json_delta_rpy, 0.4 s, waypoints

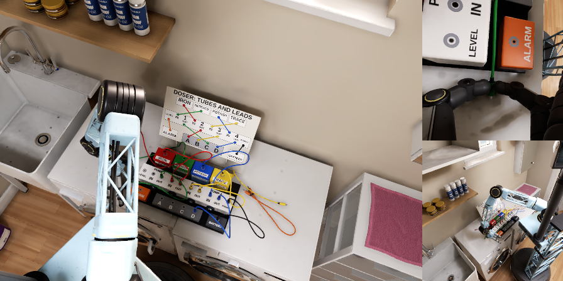R 381 412 16, 3 -48 -88, -92 -35 16, 4, tips 0 -16 158, 30 119 162, 0 12 160, -30 117 164. Base. Camera 169 -161 1401, 39 28 -88, 64 -76 5

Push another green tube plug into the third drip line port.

{"arm": {"position": {"x": 0.2, "y": 0.6, "z": 11.6}, "grip": 0.00, "thumb": {"thumb_x": 0.0, "thumb_y": 7.1, "thumb_z": -3.9}, "index": {"index_x": 0.0, "index_y": -5.9, "index_z": 4.4}, "middle": {"middle_x": 0.0, "middle_y": -10.0, "middle_z": -5.8}, "ring": {"ring_x": 0.0, "ring_y": -5.1, "ring_z": 3.2}}}
